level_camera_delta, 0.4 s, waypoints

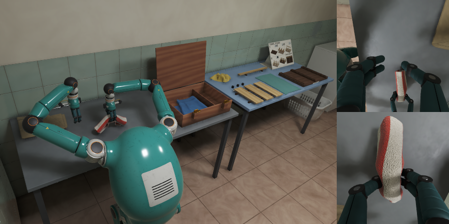R -314 1049 1443, -1 100 1, 61 1 -79, 17, tips 0 -20 145, 12 14 146, -12 14 146. L -486 934 1266, -1 100 -1, -55 1 83, 36, tips 0 27 145, 12 -26 147, -12 -26 146. Base. Camera 1153, 4 55 83, 100 -8 0

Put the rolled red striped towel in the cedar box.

R527399508500547500485t500503499i500497499m500498499 L500500500500500500499t500500500i500500500m500500500 B500500500
